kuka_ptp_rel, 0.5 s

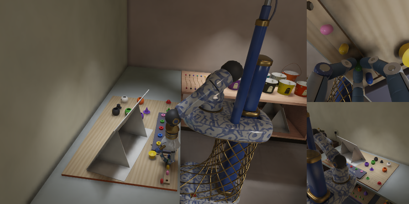R joints -95 56 -48 102 55 49 86, 290 414 40, 0 0 -100, 41 -91 -1, 8, tips 0 -11 147, 11 6 146, -11 7 146. Torso joints 556. Base. Camera 309 1219 787, 8 -88 -47, -99 -12 6

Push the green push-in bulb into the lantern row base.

PTP_REL {A1 -0.81, A2 -1.78, A3 -1.23, A4 0.33, A5 -1.65, A6 1.24, A7 0.73}
GRIP(0.0)
SET_thumb({thumb_x 0.0, thumb_y 0.3, thumb_z 0.0})
SET_index({index_x -1.6, index_y -1.1, index_z -1.1})
SET_middle({middle_x 2.5, middle_y -1.5, middle_z -1.5})
